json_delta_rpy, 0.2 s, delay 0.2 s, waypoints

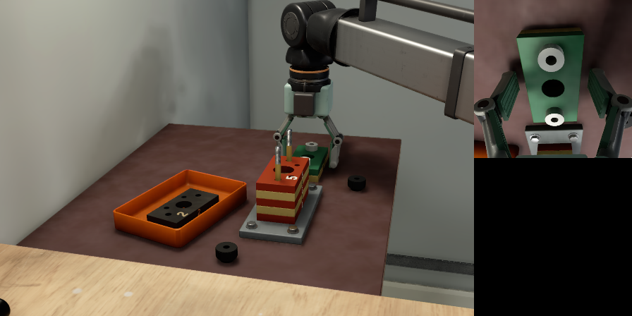R 675 -580 17, 0 0 -100, -100 -1 0, 75. Base. Camera 490 371 399, 29 -89 -36, -95 -30 -3

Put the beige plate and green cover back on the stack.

{"arm": {"position": {"x": 0.1, "y": 0.0, "z": -0.2}, "rotation": {"roll": 0.0, "pitch": 0.1, "yaw": -0.5}, "grip": 0.41}, "base": {"forward": 0.0, "left": -0.2, "turn_left": 0.0}}
